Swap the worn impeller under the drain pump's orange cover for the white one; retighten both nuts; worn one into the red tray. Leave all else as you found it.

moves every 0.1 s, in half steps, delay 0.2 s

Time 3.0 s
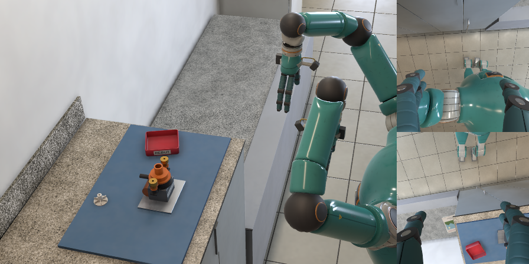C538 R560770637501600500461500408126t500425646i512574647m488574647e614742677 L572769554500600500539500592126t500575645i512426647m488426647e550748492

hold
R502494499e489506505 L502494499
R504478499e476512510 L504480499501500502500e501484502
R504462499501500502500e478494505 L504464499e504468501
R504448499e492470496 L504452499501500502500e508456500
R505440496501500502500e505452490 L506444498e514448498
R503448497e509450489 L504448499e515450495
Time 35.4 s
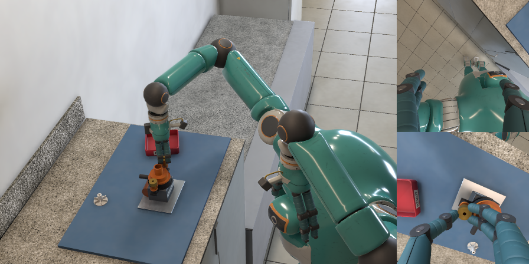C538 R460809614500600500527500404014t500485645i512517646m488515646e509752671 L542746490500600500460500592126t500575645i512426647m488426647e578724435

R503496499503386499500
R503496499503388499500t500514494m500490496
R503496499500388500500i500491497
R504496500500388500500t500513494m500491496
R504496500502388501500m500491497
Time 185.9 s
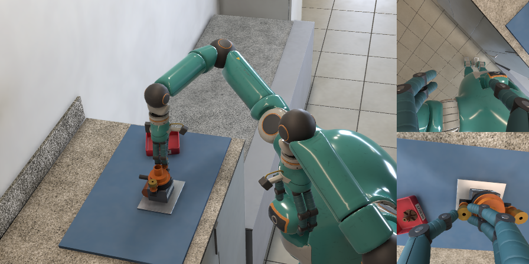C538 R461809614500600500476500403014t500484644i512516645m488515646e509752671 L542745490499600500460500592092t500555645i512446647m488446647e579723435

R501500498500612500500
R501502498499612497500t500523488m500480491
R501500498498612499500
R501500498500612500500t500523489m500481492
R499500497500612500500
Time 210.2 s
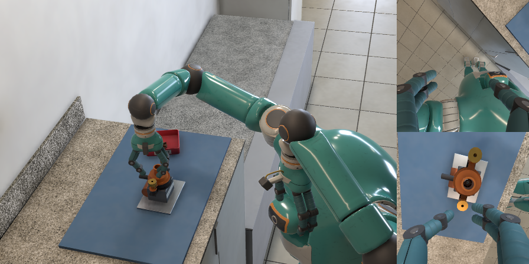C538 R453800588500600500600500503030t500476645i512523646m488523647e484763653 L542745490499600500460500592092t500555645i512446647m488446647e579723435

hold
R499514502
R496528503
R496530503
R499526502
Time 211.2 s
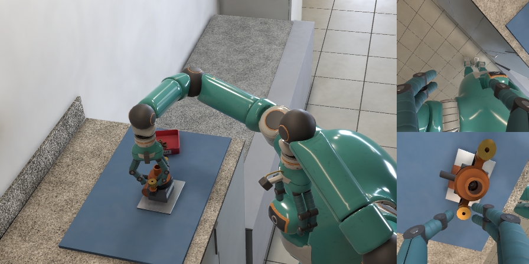C538 R453809589500600500600500506030t500476645i512523646m488523647e485766654 L542745490499600500460500592092t500555645i512446647m488446647e579723435

hold
Rt500503500i500497500m500496500
Rt500504500i500496500m500495500
Rt500504500i500496500m500495500
Rt500504500i500496500m500495500
Rt500504500i500496500m500495500
Rt500504500i500496500
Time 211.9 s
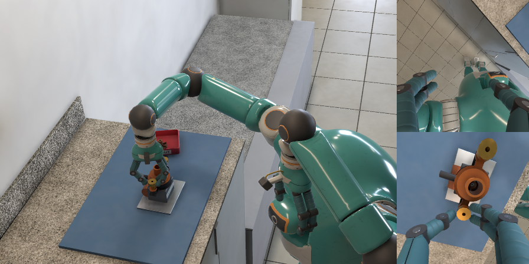C538 R453809589500600500600500506022t500480645i512520646m488519647e485767654 L542745490499600500460500592092t500555645i512446647m488446647e579723435

Rt500501500i500501500m500499499
Rt500510496i500493498m500491497
Rt500519491i500486494m500484493
Rt500523489i500482493m500481492
Rt500519491i500486494m500484493
R500498500500508500500t500517493i500488496m500485495
R500500500500524500500t500516493i500489496m500486495
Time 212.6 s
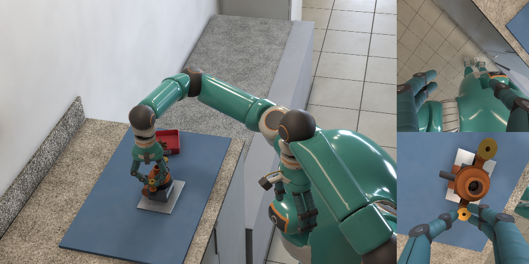C538 R453809589500600500600500506014t500484644i512515645m488515646e485767654 L542746490499600500460500592092t500555645i512446647m488446647e579723435

R500500500500552500500
R502500501500576500500
R502500501500588500500
R502500501500590500500t500515494
R502500501500592500500i500490496e503490502
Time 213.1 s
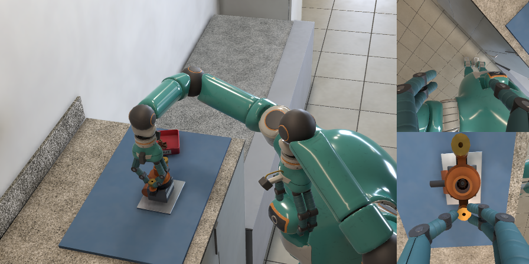C538 R453809589500600500593500463014t500484644i512515646m488515646e485766655 L542745490499600500460500592092t500555645i512446647m488446647e579723435

R502500501500592500500m500487495
R500500500500592500500
R500502500500590500500
R500502500500590500500
R500502500500586500500t500517492i500489496m500485494
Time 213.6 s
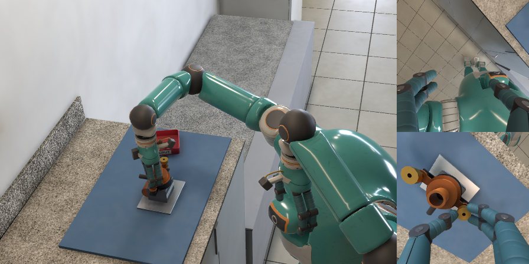C538 R453809589500600500534500406014t500484645i512515646m488515646e485765655 L542745490499600500460500592092t500555645i512446647m488446647e579723435

R500502500500556500500t500519491i500487495m500484493
Rt500521490i500486495m500482493
hold
Ri500485494
R500500500500506500500t500521490
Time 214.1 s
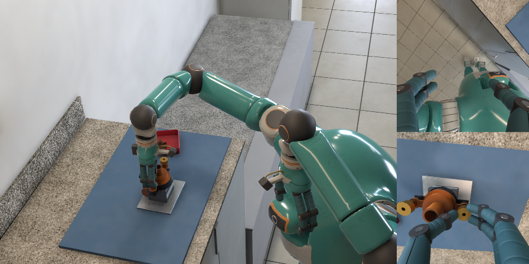C538 R453809589500600500485500401014t500484644i512514645m488515646e486764655 L542746490499600500460500592092t500555645i512446647m488446647e579723435

R500500500500530500500
R500500500500556500500e503490502
R500502500499570502500
R498502499499568502500i500487495
R498500499498544499500
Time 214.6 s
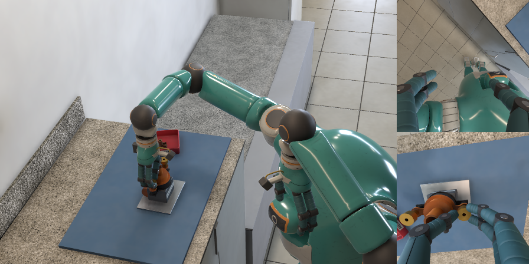C538 R454809589500600501466501406014t500484645i512514645m488516646e486764655 L542745490499600500460500592092t500555645i512446647m488446647e579723435

Rt500520490i500488495
R497502501500506500500
hold
hold
R497500501t500515494i500491497m500486495
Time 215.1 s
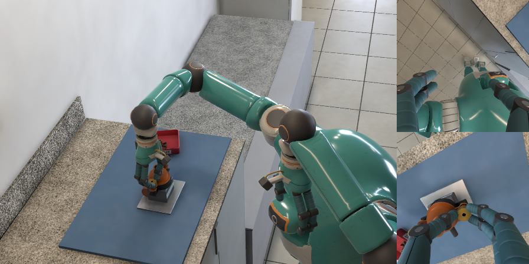C538 R454809589500600500438500422014t500484644i512514645m488516647e486763655 L542745490499600500460500592092t500555645i512446647m488446647e579723435

R497498501t500505498i500497499m500495498
R497496501t500499500i500501500m500501500
R497492501t500498500i500502500m500502500
R499480502t500498500i500504500m500503500
R499466502t500497500i500504500m500504500
R504456500t500494500i500508500m500507500
R511448497
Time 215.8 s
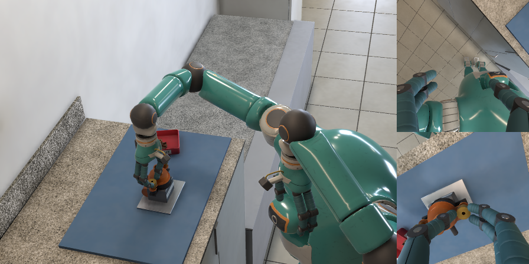C538 R453807589500600500437500422019t500481645i512517646m488518647e486762655 L542745490499600500460500592092t500555645i512446647m488446647e579723435

R520432493
R528422491i500502501
R530424492t500499501i500501501e503462490
R525436491e503464490
R519452495t500499500e504472493
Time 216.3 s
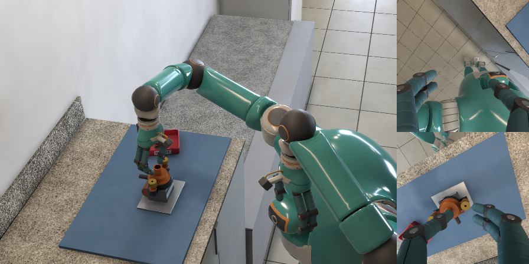C538 R457791588500600500437500422032t500475645i512524646m488525647e485758653 L542745490499600500460500592092t500555645i512446647m488446647e579723435

R514468496e506474497
R505484498
hold
hold
R500500500
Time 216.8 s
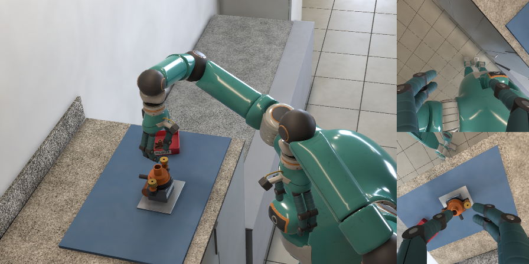C538 R462780587500600500437500422034t500474645i512525647m488525647e487750651 L542746490500600500460500592092t500555645i512446647m488446647e579723435

hold
hold
hold
hold
hold
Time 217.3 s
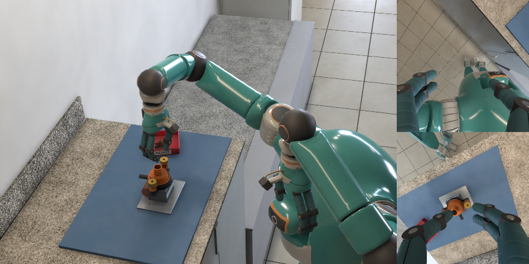C538 R462780587500600500437500422034t500474645i512525647m488525647e487750651 L542745490499600500460500592092t500555645i512446647m488446647e579723435

hold
hold
hold
hold
hold
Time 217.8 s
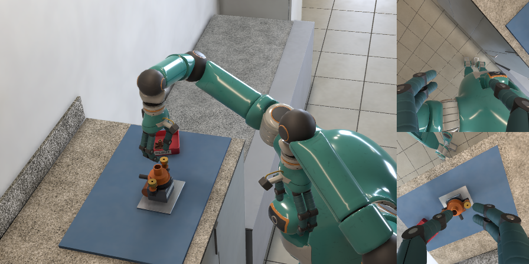C538 R462780587500600500437500422034t500474645i512525647m488525647e486750651 L542745490499600500460500592092t500555645i512446647m488446647e579723435

done
